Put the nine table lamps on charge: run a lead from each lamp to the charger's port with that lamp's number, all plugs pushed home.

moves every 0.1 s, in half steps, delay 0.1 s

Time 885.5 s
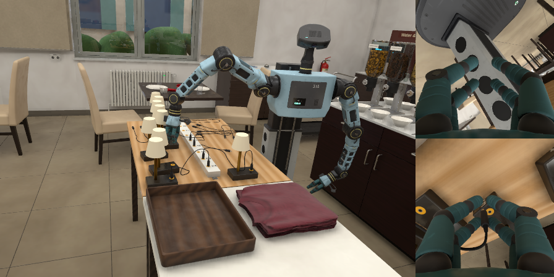C521 R461643611486599491483489402004t518490631i519510631m481511632r481488632e522535608 L686739675423563499457447427017t519517631i519483631m481484631r481517631e723629663

R457498490497474526500r500520491
R459502489496478518500
R471504492497484510500m500481491r500520490
hold
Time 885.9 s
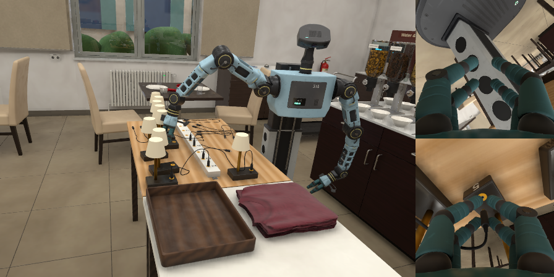C521 R455643610477597487496486401004t518490631i519510631m481512632r481488632e521534611 L686739675423563499457447427017t519517631i519483631m481484631r481517631e723629663

Rr500521490
hold
Rm500480491
hold
R504502501m500480490r500522489
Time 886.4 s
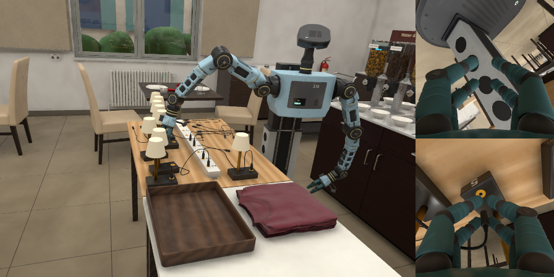C521 R454643609476596486499486401004t518490631i519510631m481511632r481488632e520535612 L686739675423563499457447427017t519517631i519483631m481484631r481517631e723629663

R514518498504500502500
R527534497505502505500m500479490
R526538499507502505500r500523489
R518530500
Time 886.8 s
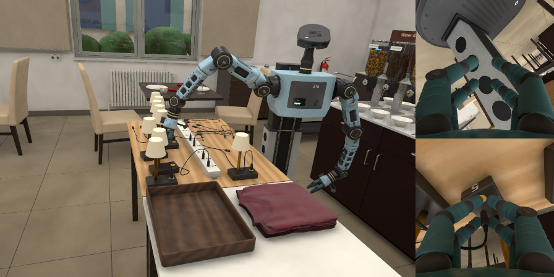C521 R456646609475596488498487401004t518490631i519510631m481511631r481488632e520535612 L686739675423563499457447427017t519517631i519483631m481484631r481517631e723629663

R508520501r500523488
R504514501
R502512500m500478489r500524488
R502510500
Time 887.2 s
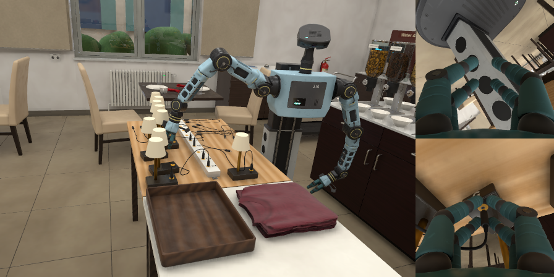C521 R457650609474596490498489401004t518490631i519510631m481511632r481488632e519537612 L686739675423563499457447427017t519517631i519483631m481484631r481517631e723629663

hold
Rr500524487
Rm500477489
Rr500525487
hold
Rm500477488
R502500500r500525486
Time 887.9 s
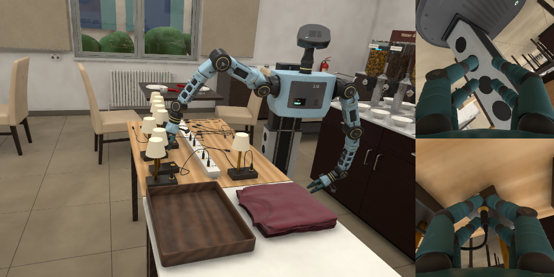C521 R457651609474596490498489401004t518490631i519510631m481511632r481489632e518538612 L686739675423563499457447427017t519517631i519483631m481484631r481517631e723629663

R502502500m500476488
R502506500
R504512501r500526486
R506516501m500476487
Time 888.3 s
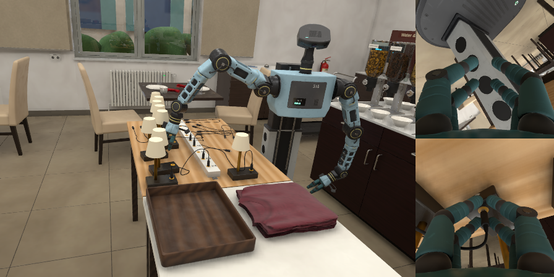C521 R457652609474596490498489401004t518490631i519510631m481511632r481489631e518538612 L686739675423563499457447427017t519517631i519483631m481484631r481517631e723629663

R504518501m500475487
R502518500r500526485
R496518499m500475487
R492516499
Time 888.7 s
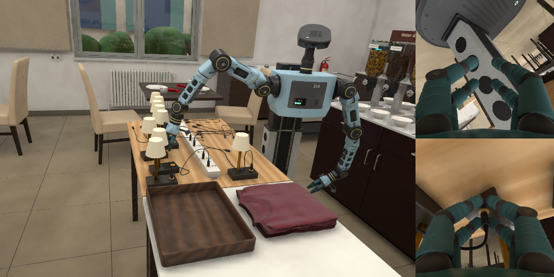C521 R458652609473596490498489401004t518490631i519510631m481512631r481489631e518539613 L686739675422563499458447427017t519517631i519483631m481484631r481517631e723629663

R496516499r500526486
R500514498m500474486
R502508498m500473486
R502502498
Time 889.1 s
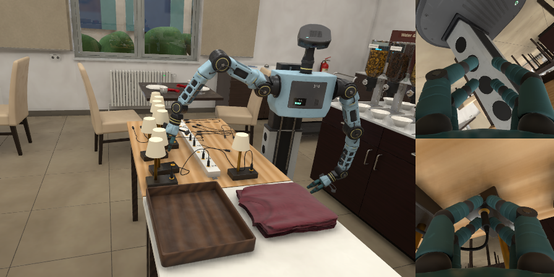C521 R457653609473596490498489401004t518490631i519510631m481512632r481490631e518539613 L686739675422563499458447427017t519517631i519483631m481484631r481517631e723629663

R502498498
R502496500m500472485
R502496500
hold
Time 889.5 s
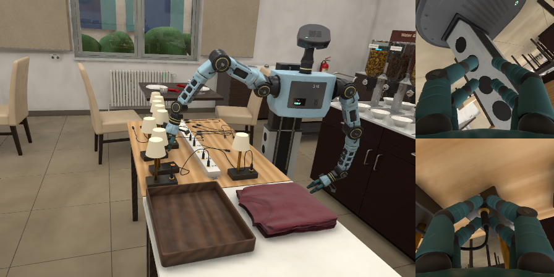C521 R457652609474596490498489401004t518490631i519510631m481512632r481489631e518539612 L686739675423563499457447427017t519517631i519483631m481484631r481517631e723629663

Rm500472485r500527486
Rm500471484
hold
hold
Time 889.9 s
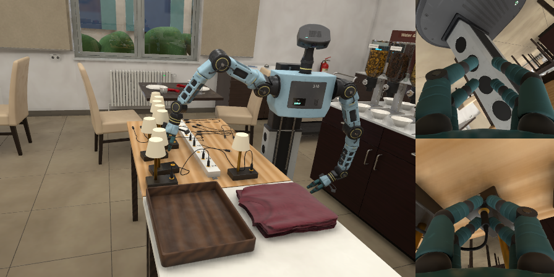C521 R457652609474596490498489401004t518490631i519510631m481511632r481489631e518539612 L686739675423563499457447427017t519517631i519483631m481484631r481517631e723629663

Rm500471484
hold
Rr500528485
Rm500470483
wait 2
R496498498500498488500r500529485
R494498499503496476500m500470482
Rm500470482r500529484
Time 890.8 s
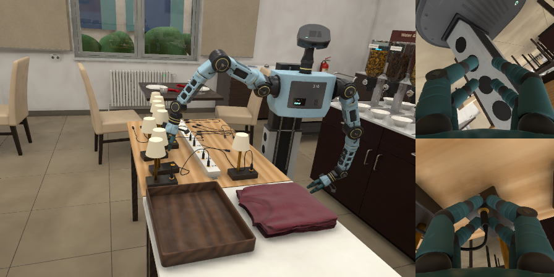C521 R457652609479597490498489401004t518490631i519510631m481511632r481489632e518540611 L686739675423563499457447427017t519517631i519483631m481484631r481517631e723629663

R498502500504498484500
R500508500
R500514500r500530484
R502518500m500469481r500530483
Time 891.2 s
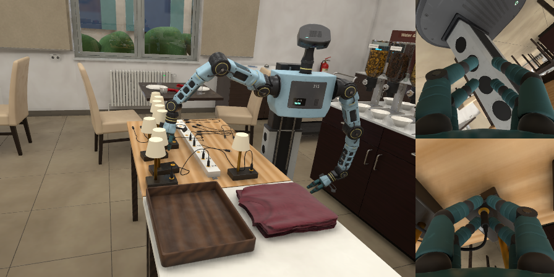C521 R456652609485598492499491400004t518490631i519510631m481511632r481489632e517543609 L686739675423563499457447427017t519517631i519483631m481484631r481517631e723629663

R502520500
R500518500
R498518500
R500516498r500530483
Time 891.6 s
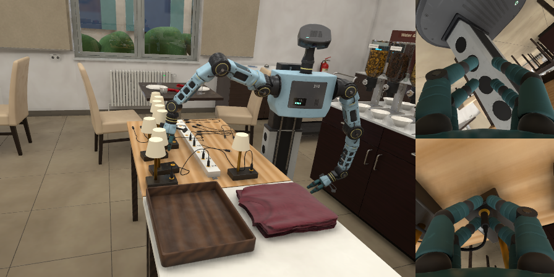C521 R457653609484598492499491400004t518490631i519510631m481511631r481489631e517543609 L686739675422563499458447427017t519517631i519483631m481484631r481517631e723629663

R502516498
hold
R502508500m500469480r500531482
R502504500
R500498500
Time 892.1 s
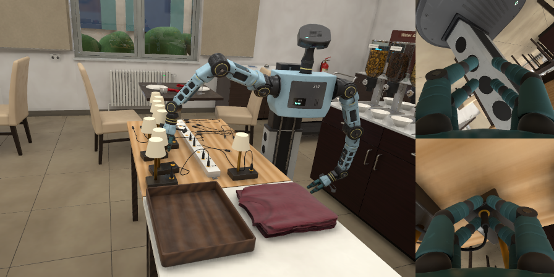C521 R456653609485598492499491400004t518490631i519510631m481511631r481489631e517544609 L686739675423563499457447427017t519517631i519483631m481484631r481517631e723629663

R500494500m500468480
R502492500
R502492500
Rm500468479r500531481
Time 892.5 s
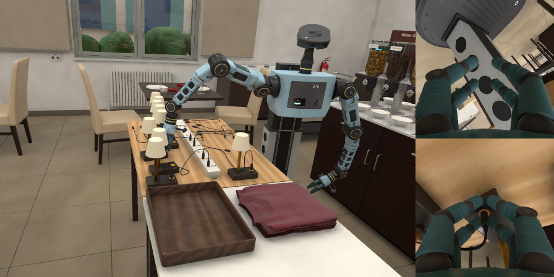C521 R456653609486599492498491400004t518490631i519510631m481511631r481489632e517543609 L686739675423563499457447427017t519517631i519483631m481484631r481517631e723629663

Rr500532481
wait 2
R502498500m500467479r500532480
R502502500t500494500i500506500m500472481r500527482
Rt500483500i500517500m500484486r500515487
Rm500487487r500512488
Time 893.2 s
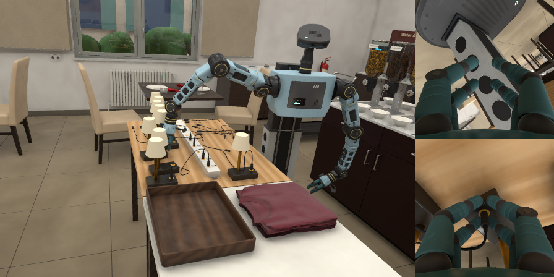C521 R456653609486599492498491400010t518487631i519513631m481511631r481489631e517544609 L686739675423563499457447427017t519517631i519483631m481484631r481517631e723629663

Rm500490489r500510490
Rm500493492r500508492
Rm500495495r500505495
Rm500498498r500503497
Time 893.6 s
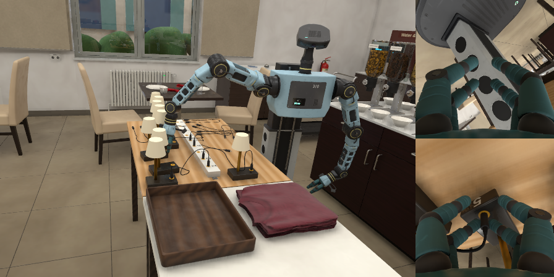C521 R456654609486599492498491400037t518473631i519527631m481512625r481488626e517544609 L686739675423563499457447427017t519517631i519483631m481484631r481517631e723629663

Rm500501500r500500499
Rm500503501r500498501
R504492501m500505502r500496502
R504484501m500508504r500494504
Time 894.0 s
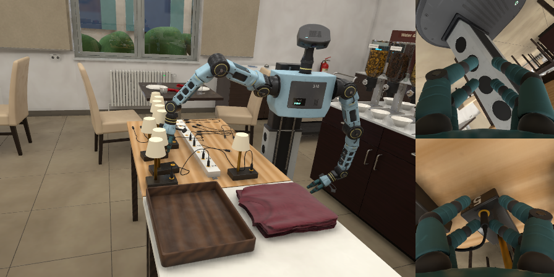C521 R456653609486599492499491400037t518473631i519527631m481514625r481486625e517544609 L686739675423563499457447427017t519517631i519483631m481484631r481517631e723629663

R506464503m500511505r500491504
R509442505m500510504r500490504
R511414507501498496500
R513392510503494490500r500495501
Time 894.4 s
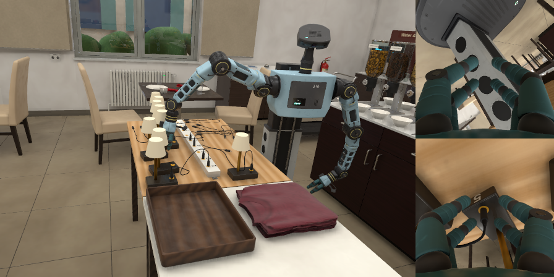C521 R457647610485599491499491400037t518473631i519527631m481525631r481477630e520538608 L686739675423563499457447427017t519517631i519483631m481484631r481517631e723629663

R513376510506496483500
R511366507511502475500t500505500i500494500m500495500r500504500
R511362509512508471500
R512362514510512469500t500505500
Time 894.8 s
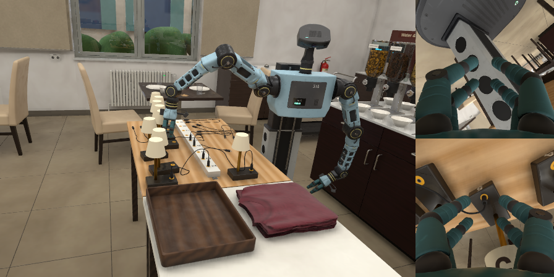C521 R459628611494600494499494400033t518476631i519525631m481525631r481475631e526531605 L686739675423563499457447427017t519517631i519483631m481484631r481517631e723629663

R510362519506514467500t500506499i500491498m500491498r500508498e505496493
R507362523505514464500t500501500i500499500m500499500r500501500e490510501
R505372523503514464500
R502388518500512466500
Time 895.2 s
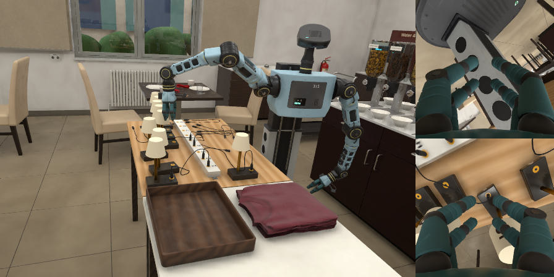C521 R460609613509600497492498400021t518481631i519518631m481518630r481481630e527530604 L686739675423563499457447427017t519517631i519483631m481484631r481517631e723629663

R500420514500510470500
R500452512499508476500
R501478508498506482500
R501490504499504490500
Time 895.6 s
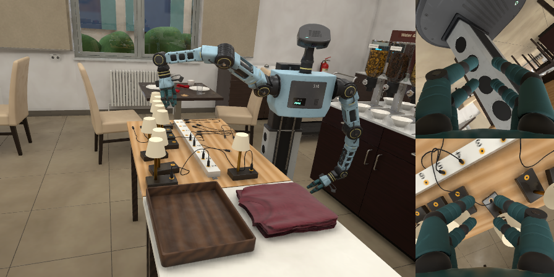C521 R460594616526597496486500401025t518479631i519521631m481521631r481479631e521534610 L686739675423563499457447427017t519517631i519483631m481484631r481517631e722629663

R502496502
hold
hold
hold
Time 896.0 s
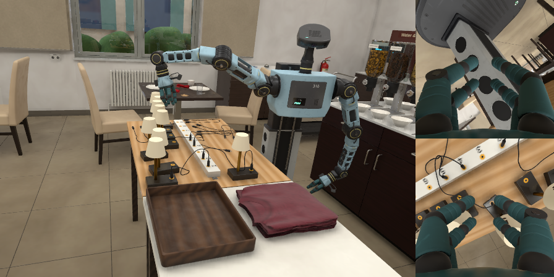C521 R460594616529596495484500401025t518479631i519521631m481521631r481479631e520535611 L686739675423563499457447427017t519517631i519483631m481484631r481517631e722629663

B497502505
B489508519
B478515537
B470519550
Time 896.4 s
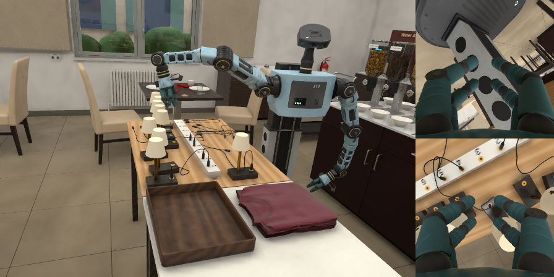C521 R465595610529596497490500401025t518479631i519521631m481521631r481479631e526535610 L687739682423564495461447424017t519517631i519483631m481484631r481517631e725629673

B469519552
B475517543
B485510525
hold
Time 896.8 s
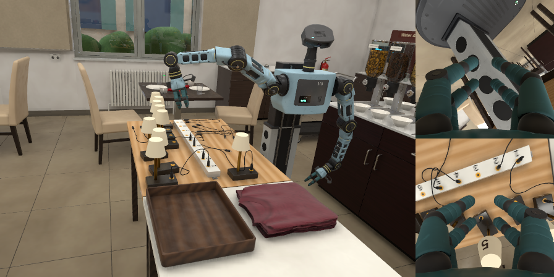C521 R479593605529596500502499400025t518479631i519521631m481521631r481479631e538535609 L690739702424563485471446421017t519517631i519483631m481484631r481517631e727629696

hold
hold
hold
hold
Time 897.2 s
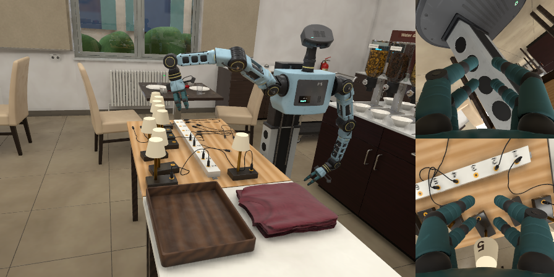C521 R477594602529596501502500400025t518479631i519521631m481521631r481479631e538535609 L689739701424563485471447420017t519517631i519483631m481484631r481517631e727629695

R515512510499502492500
R523534513500504484500
R540560521499510474500
R556574532500516468500
